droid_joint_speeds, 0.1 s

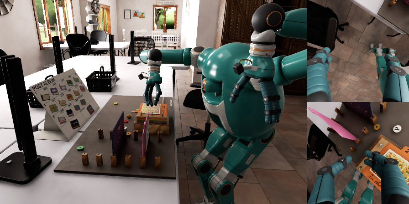R joints 95 62 -56 126 -97 72 -18, 450 -33 916, 20 44 -88, 27 -89 -38, 29, tips 0 -24 146, 12 23 147, -12 23 146. L joints 85 129 -42 120 -55 96 -66, 319 424 1053, 0 0 -100, 0 -100 0, 126, tips 0 75 145, 12 -74 147, -12 -74 147. Torso joints 392. Base. Camera 776 847 1275, -33 -88 -35, -94 35 1

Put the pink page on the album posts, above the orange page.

[-0.42, 0.29, 0.09, 0.21, -0.37, -0.84, -0.97, 0.77, 0.000, 0.000, 0.000, 0.000, 0.000, 0.000, 0.000, 0.000, 0.000, -0.01, -0.01, -0.02, 0.01, -0.01, -0.02, 0.00, 0.00, 0.000, 0.000, 0.000, 0.000, 0.000, 0.000, 0.000, 0.000, 0.000, 0.006, 0.000, 0.000, 0.00]
